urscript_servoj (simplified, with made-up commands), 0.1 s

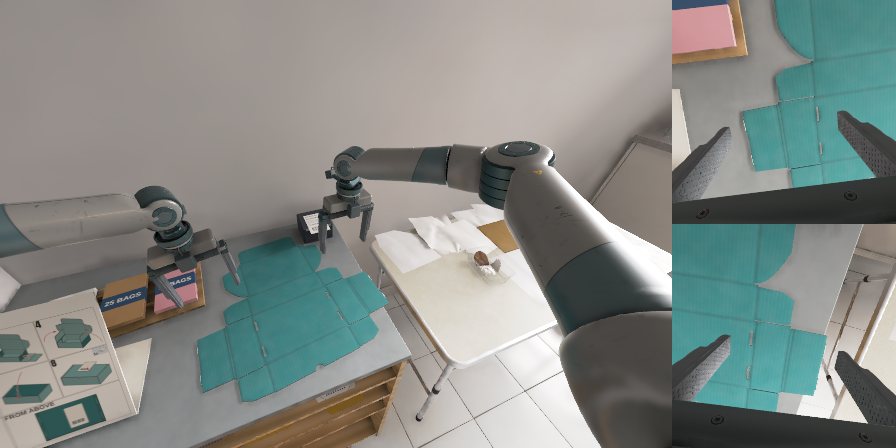R joints 91 30 -103 77 97 -76 33, 712 -190 169, -1 6 -100, 23 -97 -6, 128. L joints 95 37 -108 99 92 -71 74, 624 188 169, 2 -6 -100, 23 -97 6, 128. Torso joints 781. Base. Camera 141 -21 718, 76 -19 -63, -25 -97 0
right: servoj([1.5947, 0.5150, -1.8041, 1.3357, 1.6943, -1.3224, 0.5694])
right: rq_move(0)
left: servoj([1.6576, 0.6494, -1.8805, 1.7357, 1.6102, -1.2408, 1.2998])
left: rq_move(0)
set_torso([0.781])
set_base([0.000, 0.000, 0.0000])

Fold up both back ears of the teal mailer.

right: servoj([1.5659, 0.4879, -1.8083, 1.3090, 1.6813, -1.3011, 0.5722])
right: rq_move(32)
left: servoj([1.6235, 0.6176, -1.8856, 1.6924, 1.5937, -1.2188, 1.2938])
left: rq_move(32)
set_base([0.000, 0.000, -0.0005])
